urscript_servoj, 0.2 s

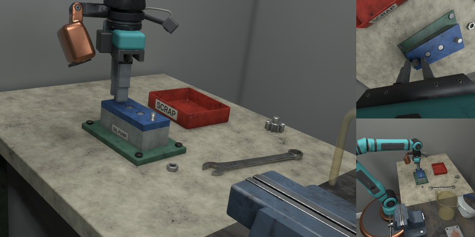R joints -12 -25 130 0 75 -150, 386 72 78, 0 0 -100, -30 -95 0, 27. Camera -76 -586 339, 64 68 -35, 75 -65 11
servoj([-0.2176, -0.4347, 2.2633, 0.0022, 1.3130, -2.6190])
rq_move(192)

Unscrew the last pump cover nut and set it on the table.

servoj([-0.2186, -0.4361, 2.2639, 0.0024, 1.3132, -2.0159])
